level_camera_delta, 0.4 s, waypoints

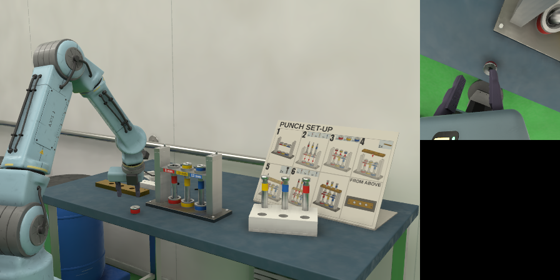R -235 429 1403, 0 94 34, 100 1 -2, 46. Base. Camera 497, 0 18 98, 100 0 0

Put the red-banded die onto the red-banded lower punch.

R514500491500503500500 B500500500
